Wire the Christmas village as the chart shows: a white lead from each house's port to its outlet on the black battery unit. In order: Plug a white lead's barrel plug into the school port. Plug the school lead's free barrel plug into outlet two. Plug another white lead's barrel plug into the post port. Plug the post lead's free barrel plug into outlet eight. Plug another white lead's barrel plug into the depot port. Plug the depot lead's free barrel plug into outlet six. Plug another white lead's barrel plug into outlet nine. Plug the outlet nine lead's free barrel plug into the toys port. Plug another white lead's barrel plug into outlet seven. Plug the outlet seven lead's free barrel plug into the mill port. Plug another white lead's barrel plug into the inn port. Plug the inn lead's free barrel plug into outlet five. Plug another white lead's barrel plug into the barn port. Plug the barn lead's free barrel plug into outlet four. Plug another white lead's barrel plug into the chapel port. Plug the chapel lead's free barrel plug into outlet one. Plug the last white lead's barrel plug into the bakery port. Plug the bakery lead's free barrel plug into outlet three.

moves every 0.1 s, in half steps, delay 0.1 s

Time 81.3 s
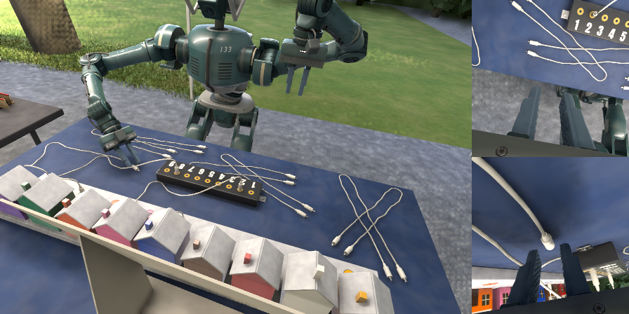C538 R424644413557568454563500578024e361592506 L546569412500600500404500529024e597545457

R499516502
R500512500e501500498
R500508500e499494497
Re500500500
hold
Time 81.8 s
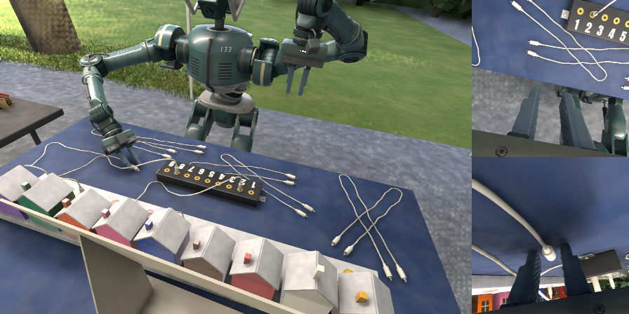C538 R424647413557568454563500578024e361593506 L546569412500600500404500529024e597545457

hold
hold
R501502498500500500476
R501500498
hold
R503498499
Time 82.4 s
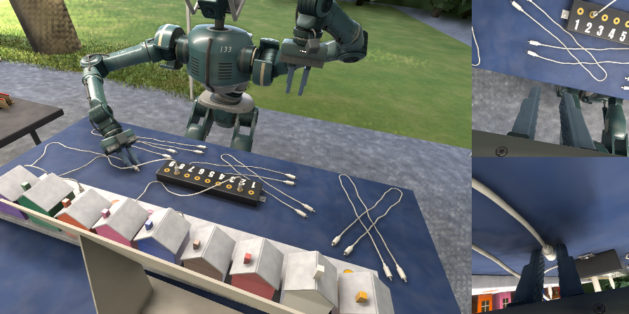C538 R424647413557568454563499578011e362593506 L546569412500600500404500529024e597545457

R501486498
R500472500501498503500
R500454500505488509500
R501440498511478516500
R501426498516468523500
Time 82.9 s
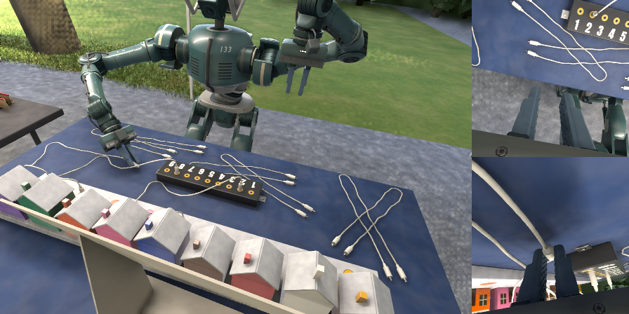C538 R424639413556572459558500581010e362589503 L546568412500600500404500529024e597545457

R501414498518462528500e526442437
R502406495517458531500e533430431
R507408490513458534500 Le499500502
R518418475511458535500
R530430457509458535500
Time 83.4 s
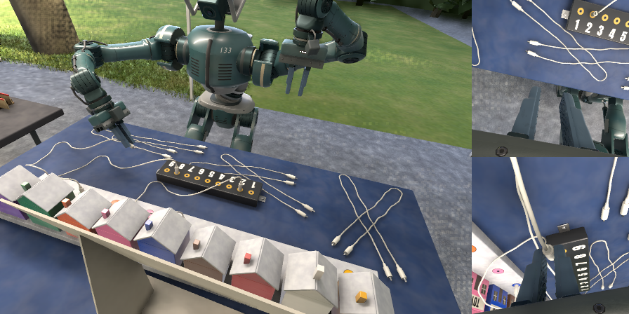C538 R426616411542590489525500597010e373571484 L546568412500600500404500529024e597544458

R544460441506458536500
R552482431501458538500
R559496430499460537500
R564498434495460537500
R572500442491458535500
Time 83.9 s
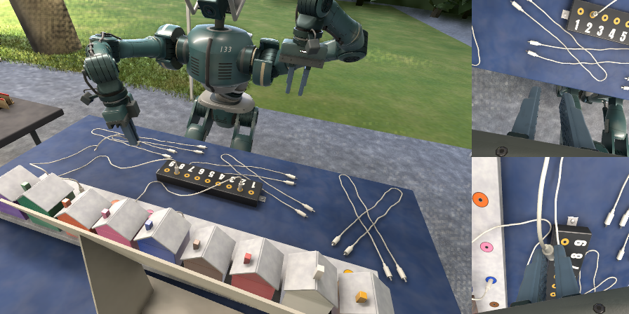C538 R439608395511599503487499599010e408562462 L546569412500600500404500529024e597544458

R577500449489458535500
R585502461486458536500
R589502476483458534500
R589500498481458533500
R586502518480458530500e514472508
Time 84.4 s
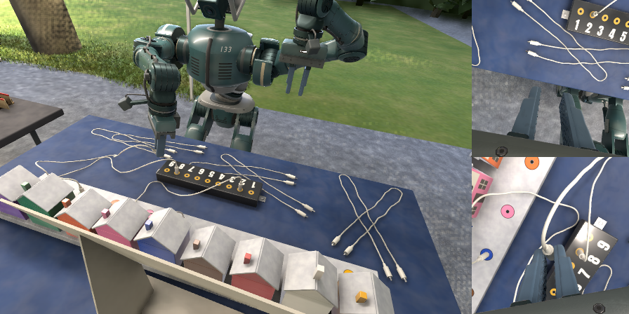C538 R461608386480597489450499586010e437561458 L546569412500600500404500529024e597545458

R580508538476458529500
R568518550476458524500
R553542543475458522500
R538566532475460522500
R522574519474464519500
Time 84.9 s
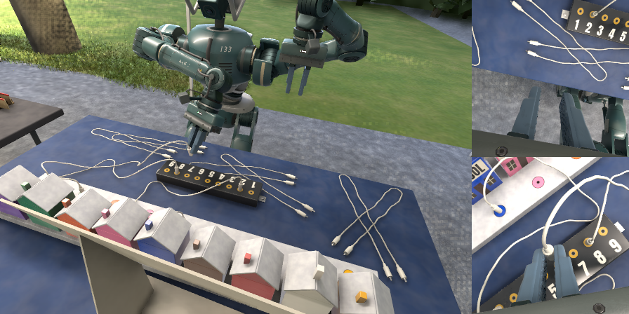C538 R479615396467584456420500560010e434556459 L546569412500600500404500529024e597545458

R509568509476470514500e499510497
R503556503486480507500
R502542501
R500522500500498500500
R500506500
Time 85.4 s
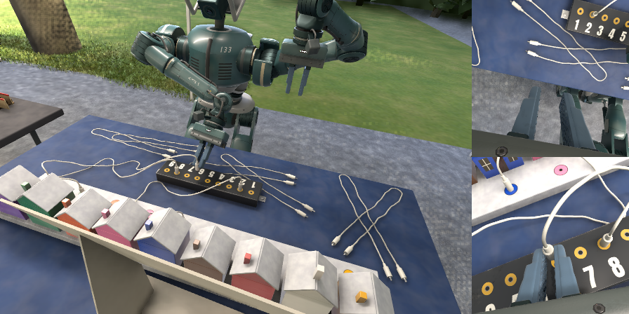C538 R482630398470574439410500544010e434559459 L546569412500600500404500529024e597545458

hold
hold
R499510502
R498520504
R498522504
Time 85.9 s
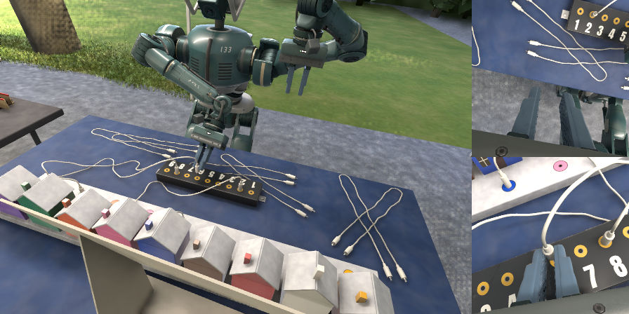C538 R481632399470574439410500544010e434561458 L546569412500600500404500529024e597545458

R499518502e497518497
R500516500e495522496
R500516500e495524496
R499516502
R501516503502500501500
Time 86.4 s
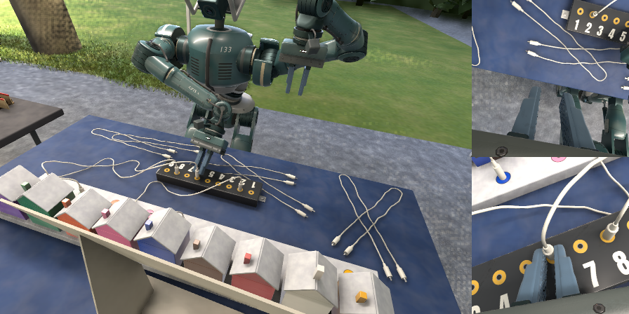C538 R481636399470573439410500544011e433566457 L546568412500600500404500529024e597545458

R501516503504500500500
R503520503505500498500
R502520505
R502522505
R502524505
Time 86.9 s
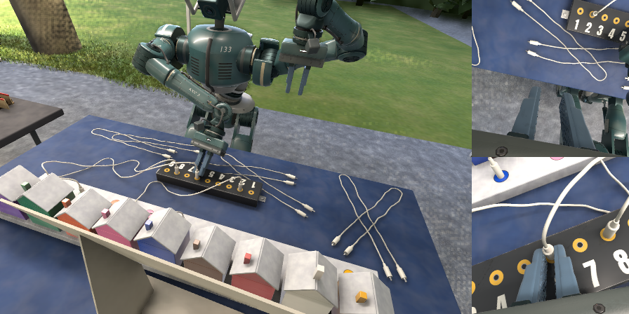C538 R481638399470573439411500545011e434567457 L546568412500600500404500529024e597545458

R501518503505498498500
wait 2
R501512503
R501508503503500499500
R502502501500500500500
R500498500
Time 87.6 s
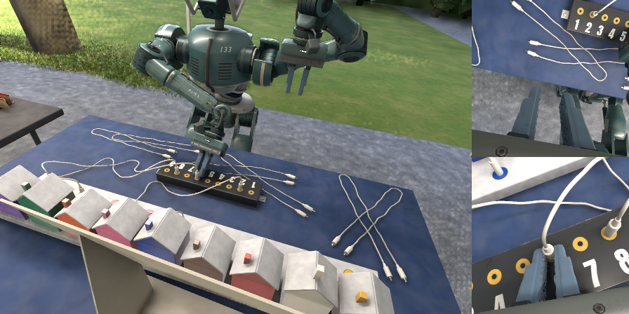C538 R481639399470573439410500544011e433567457 L546569412500600500404500529024e597545458

hold
hold
R500498500499500502513
hold
hold
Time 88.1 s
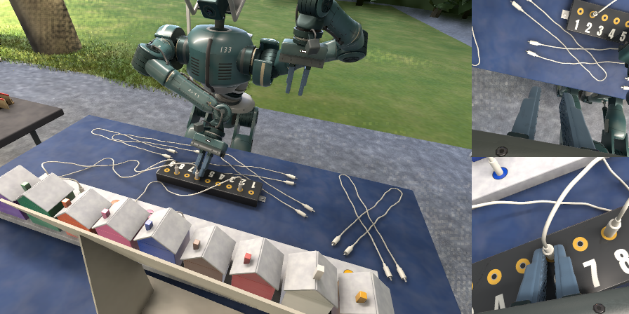C538 R481638399470573439410500544018e433567457 L546568412500600500404500529024e597545458

hold
R505488509
R514468524
R517444531503504497500
R518426534511510494500e499456508
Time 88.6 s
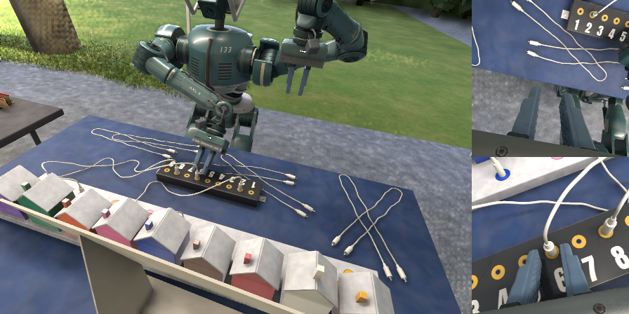C538 R483634402470574439410500544024e433563458 L546569412500600500404500529024e597545458

R512420532521518487500e496456509
R508422527530526481500
R493434530536532474500
R479448543536534472500
R467464555535534470500
